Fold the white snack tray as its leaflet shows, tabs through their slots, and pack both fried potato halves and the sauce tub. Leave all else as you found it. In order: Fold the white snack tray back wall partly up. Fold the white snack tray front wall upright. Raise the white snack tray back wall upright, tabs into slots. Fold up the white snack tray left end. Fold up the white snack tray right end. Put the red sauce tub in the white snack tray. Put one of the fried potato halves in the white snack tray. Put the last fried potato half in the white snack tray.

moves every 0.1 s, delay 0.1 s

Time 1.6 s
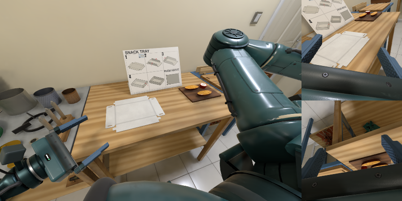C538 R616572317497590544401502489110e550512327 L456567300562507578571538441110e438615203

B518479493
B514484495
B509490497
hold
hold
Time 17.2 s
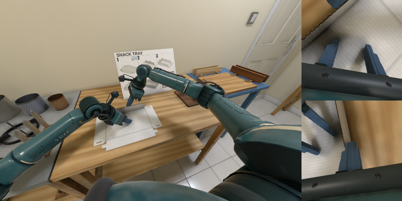C538 R468591357455588488468496595000e559555331 L467599341534581548581500442049e399574262

R500500499
R500500499
R501499500
R505492503
R510484505
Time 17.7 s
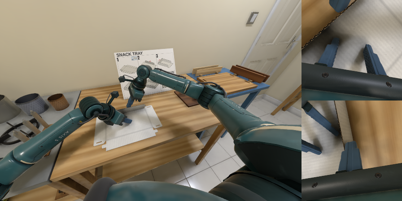C538 R469591357455588488468497595000e560555331 L467599341534581548581500442049e399574262

R516482499
R518485487499500499500
R518492471498500499500
R517499458
R518504452498500500500e531502491
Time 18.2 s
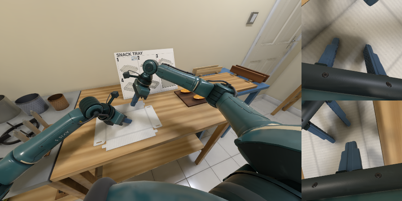C538 R477584349455588486468498595000e567553330 L467599342534581548581500442049e399575262

R518503451498500500500
R518504450497499499500
R517504450
R515505453498500499500
R512508457498501497500
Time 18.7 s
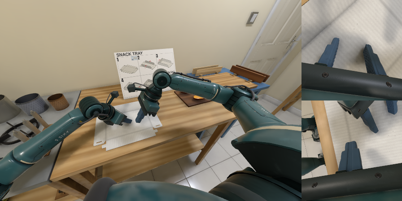C538 R486585323456588484468501595000e582554325 L467599342534581548581500442049e399574262

R507513466500503492500
R503516475503505487500
R499518482504506484500
R498520487504505483500
R498520492504503482500
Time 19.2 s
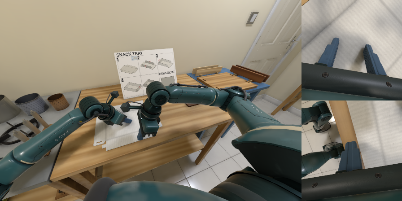C538 R489593308473596490476503597000e577555327 L467599342534581548581500442049e399574262

R499518496505501482500
R500517499504500483500
R500515500503499485500
R500509501502500491500
R500504501501500497500
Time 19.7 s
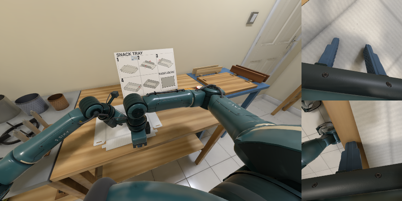C538 R488601306502600498478502597000e559556331 L467599342534581548581500442049e399574262

hold
hold
R498504505e501496501
R496504510e501497501 L500508500
R496504512
R497503510 L500508499
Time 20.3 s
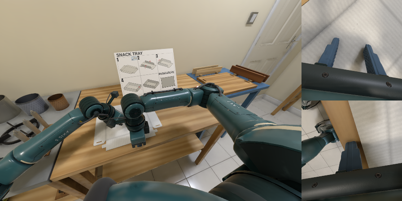C538 R488601307504600498477503597000e557554332 L467599342534581548581500442049e399575262

R498502508
R498501505
R499500504499501505500
R499499504498501510500
R499498504497501515500
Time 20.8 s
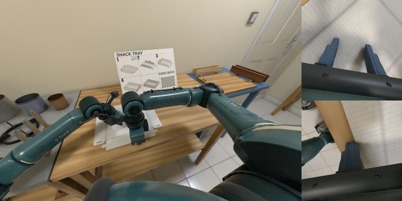C538 R488601308502600497478503597000e558555331 L467599342534581548581500442049e399574262

R498497504497500518500
R498495504497499520500
R498494505496497520500
R498492506496494519500
R498491507496493517500
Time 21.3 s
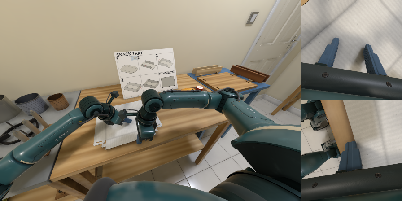C538 R487600309472595489475504597000e576558327 L467599342534581548582501442049e399574262

R498489508498496512500
R497489508499499507500
R497489509
R497489511
R496489513
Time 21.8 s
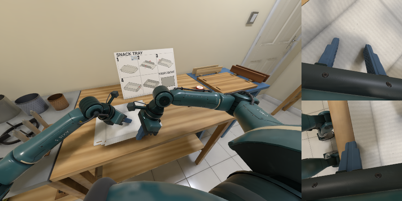C538 R486595311457589482467504594000e584558323 L467599342534581548582501442049e399575262

R495490516
R494494519 L500508498
R493499522 L500508499
R492503523
R493502520
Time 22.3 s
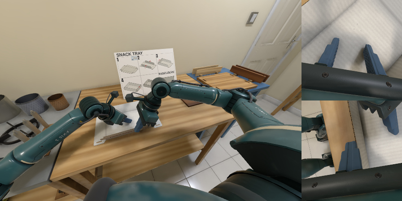C538 R484591318457588482467503595000e581557325 L467599342534581548582500442049e399575262

R495500513
R498500507
hold
hold
hold
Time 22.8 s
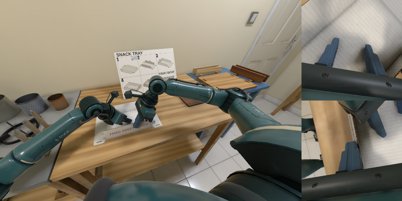C538 R482591323457589482467504594000e579557326 L467599342534581548582500442049e400574262

R500491500502500501514
R502484496503500502528
R507483491
R511490487501500501521e514492496
R511504488
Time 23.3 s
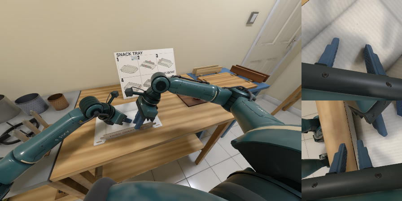C538 R484586320456588484468501595025e581555325 L467599342534581548582500442049e400574262

R507516492
R502520500500500500500
R498515508
R496505515
R495497517500500500493
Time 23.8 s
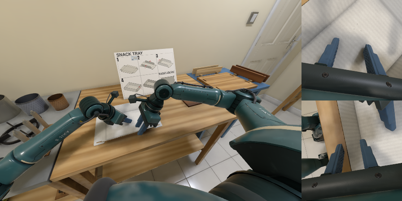C538 R486593319456588485468500595032e585556323 L467599342534581548582500442049e400574262

R495498515
R496506511500500500482
R499514503
R501518498
R501513497
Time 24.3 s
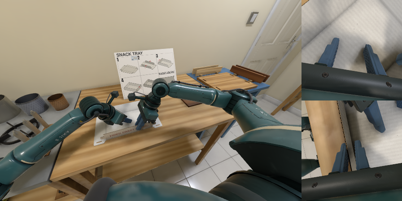C538 R485595324456588484467500595014e582557324 L467599342534581548582500442049e400574262

hold
hold
R500500501500500500486
hold
hold
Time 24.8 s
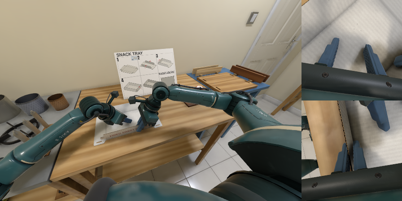C538 R485597323456588485467500595004e583559323 L467599342534581548582500442049e400574262

hold
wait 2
L496498496498495501500
L492488492497489501500
L488480491498485500500
L485479490498483499503
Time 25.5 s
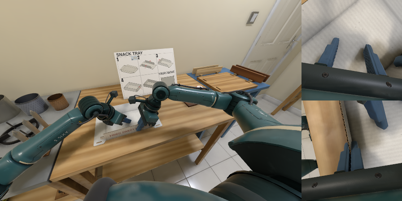C538 R485597323456588485467500594001e583559323 L466597340529582549586500449050e399574261

L482486489498483498500
L481493489497483497504
L479498489497482496500
L479500489497482495500
L478500489498482495500
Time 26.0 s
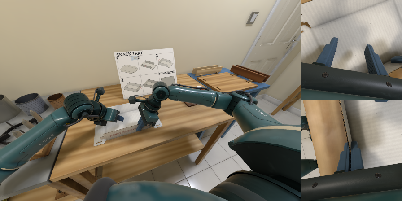C538 R485597323456588485467500594001e583559323 L456590334517583553597494478054e395573258

L479500489498482495504
L478500489497482495500
L478501489497482496500
R500499500 L479502488497482496500
R500498500 L480502489498483496500
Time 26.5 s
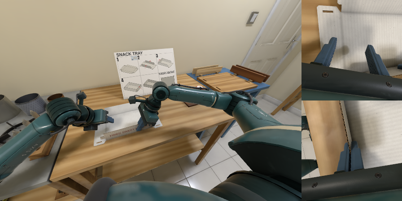C538 R485597323456588485467500595001e583559323 L445590328507584554598484512058e391575251

R500496500 L482506491498486496500
R500495500 L486511493498490497503
R500495500 L491517495499494498500
R500496500 L495518497
L497512499
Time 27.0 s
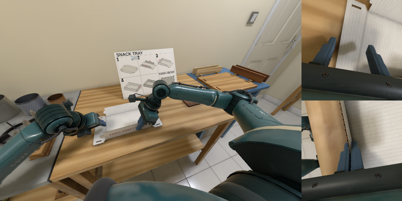C538 R485595323456588485467500595001e583558323 L437595324501585552592479534061e388578245

L499504500
hold
hold
L507502503
L513503505
L514502505
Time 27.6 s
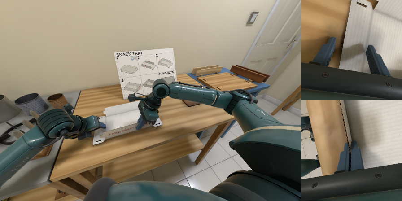C538 R485595323456588485467500595001e583558324 L436597324500585552592479534061e389579244

R500501500 L511501504
R500503500 L507498503501500497500
R499506500 L505494502502500495500
R498507500 L505490501503501492500
R498506499 L506487501504501489500
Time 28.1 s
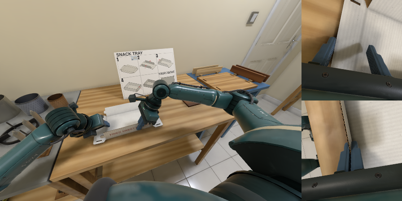C538 R485596323456589485468500595001e583558323 L440597325501585552591477535062e391579247

R498504499 L507486501504501488500
L507487502504501488500
R498501500500500500500 L508488502504501488500
L508489503504500490495
L509495503502500494500
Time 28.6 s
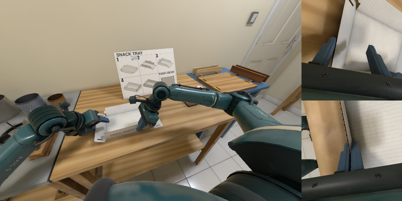C538 R485597323456588485468500595001e583559323 L442590326517580558585459532061e389580243

L510501503501500497481
L505506501
L499509499500500500479
L497510498
L496511499500501499479
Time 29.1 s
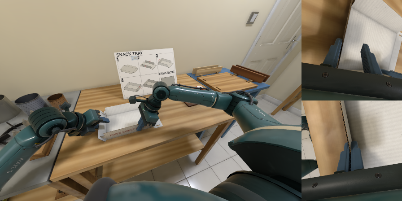C538 R485597323456588485468500595001e583559323 L444591327521578560583454531034e390582242

L496511499
L496510498
R499501499
L498502500
hold
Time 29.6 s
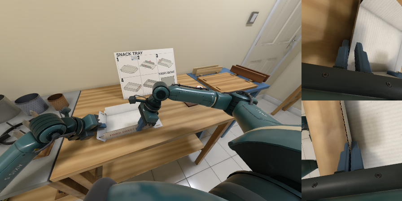C538 R485597323456588485468500595001e583559323 L442596326522578559583453531013e389583238

L499500500500500500487
hold
hold
hold
hold
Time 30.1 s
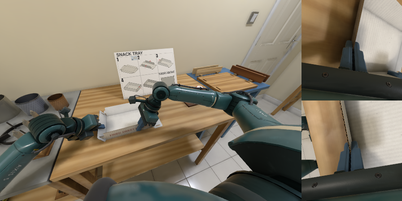C538 R485597323455588485468500595001e583559323 L442596325522577559583453530001e389583237

L501500501500499500500
hold
hold
R499501499500500500519
hold
hold
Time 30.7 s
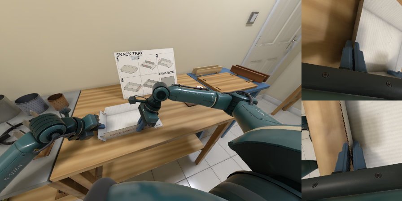C538 R485598323455588485468500595012e583559323 L442596326522577559583453531001e389583237

hold
R500498501500500500505
R501488501
R500476502500500500507
R497468509
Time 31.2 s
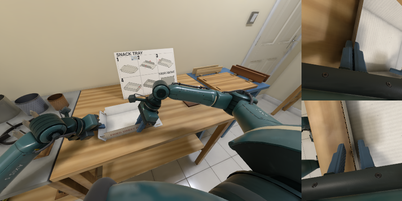C538 R485594323455588485468500595029e583558323 L442596326521577560583453531001e389583238

R493467518
R488480533e483488510
R484494546
R482502553
R482503554
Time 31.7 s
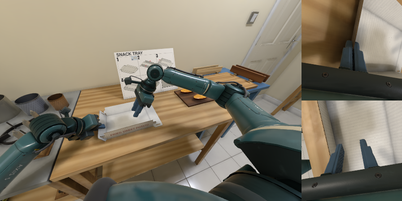C538 R479584339456588485468500595032e576553328 L442596326521577560583453531001e389583238

R482503553500500500500
R483505550
R486511540
R491519526
R497521509
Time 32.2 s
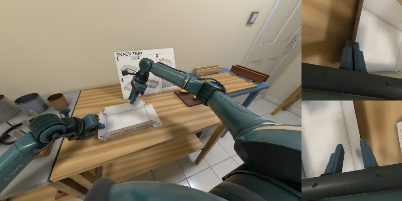C538 R471587363456588484467501595032e558552332 L442596326521577560583453531001e389583238

R502518496
R505507487
R506498484501500500494e516500498
R505499484500500500500e513498499
R504506488499500500483
